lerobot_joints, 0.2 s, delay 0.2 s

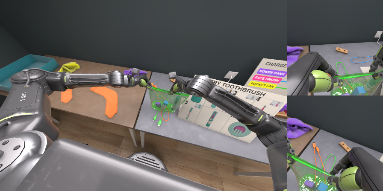R joints 63 34 -68 116 40 -79 82, 489 -36 185, 1 33 -94, 100 -4 0, 0, tips 17 37 125, 17 52 126, 6 43 74, -10 40 66, -22 39 60. L joints 76 56 -94 117 43 -30 100, 491 83 183, 2 -71 -71, -100 -2 0, 0, tips 19 -40 126, 16 -52 126, 6 -45 63, -10 -43 56, -22 -42 50. Torso joints 455. Base. Camera 96 22 617, 59 17 -79, 27 -96 0
{"right_j1.pos": 63.2, "right_j2.pos": 34.0, "right_j3.pos": -67.8, "right_j4.pos": 115.8, "right_j5.pos": 39.7, "right_j6.pos": -79.3, "right_j7.pos": 82.4, "right_grip.pos": 0, "right_thumb_x.pos": 16.6, "right_thumb_y.pos": 36.7, "right_thumb_z.pos": 125.2, "right_index_x.pos": 16.9, "right_index_y.pos": 52.0, "right_index_z.pos": 125.7, "right_middle_x.pos": 6.5, "right_middle_y.pos": 43.5, "right_middle_z.pos": 74.3, "right_ring_x.pos": -9.5, "right_ring_y.pos": 40.4, "right_ring_z.pos": 66.1, "right_little_x.pos": -21.6, "right_little_y.pos": 39.2, "right_little_z.pos": 59.8, "left_j1.pos": 76.2, "left_j2.pos": 56.5, "left_j3.pos": -93.5, "left_j4.pos": 116.5, "left_j5.pos": 42.8, "left_j6.pos": -30.1, "left_j7.pos": 99.8, "left_grip.pos": 0, "left_thumb_x.pos": 18.7, "left_thumb_y.pos": -40.0, "left_thumb_z.pos": 126.1, "left_index_x.pos": 16.4, "left_index_y.pos": -52.5, "left_index_z.pos": 125.9, "left_middle_x.pos": 6.5, "left_middle_y.pos": -44.9, "left_middle_z.pos": 62.8, "left_ring_x.pos": -10.1, "left_ring_y.pos": -42.7, "left_ring_z.pos": 55.7, "left_little_x.pos": -21.8, "left_little_y.pos": -41.7, "left_little_z.pos": 50.5, "t1.pos": 454.8, "forward.pos": 0.0, "left.pos": 0.0, "turn_left.pos": 0.0}

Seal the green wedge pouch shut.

{"right_j1.pos": 63.6, "right_j2.pos": 39.3, "right_j3.pos": -67.7, "right_j4.pos": 117.3, "right_j5.pos": 41.8, "right_j6.pos": -78.1, "right_j7.pos": 80.7, "right_grip.pos": 1, "right_thumb_x.pos": 17.8, "right_thumb_y.pos": 64.0, "right_thumb_z.pos": 114.4, "right_index_x.pos": 21.2, "right_index_y.pos": 27.1, "right_index_z.pos": 114.1, "right_middle_x.pos": 6.5, "right_middle_y.pos": 43.5, "right_middle_z.pos": 71.3, "right_ring_x.pos": -9.5, "right_ring_y.pos": 40.4, "right_ring_z.pos": 63.1, "right_little_x.pos": -20.6, "right_little_y.pos": 39.2, "right_little_z.pos": 57.8, "left_j1.pos": 76.2, "left_j2.pos": 56.6, "left_j3.pos": -93.6, "left_j4.pos": 116.4, "left_j5.pos": 42.8, "left_j6.pos": -30.1, "left_j7.pos": 99.7, "left_grip.pos": 0, "left_thumb_x.pos": 18.9, "left_thumb_y.pos": -76.7, "left_thumb_z.pos": 107.9, "left_index_x.pos": 23.9, "left_index_y.pos": -18.8, "left_index_z.pos": 106.7, "left_middle_x.pos": 6.5, "left_middle_y.pos": -44.7, "left_middle_z.pos": 62.9, "left_ring_x.pos": -10.6, "left_ring_y.pos": -42.1, "left_ring_z.pos": 56.2, "left_little_x.pos": -21.4, "left_little_y.pos": -41.7, "left_little_z.pos": 50.5, "t1.pos": 455.1, "forward.pos": 0.1, "left.pos": -0.1, "turn_left.pos": 0.0}
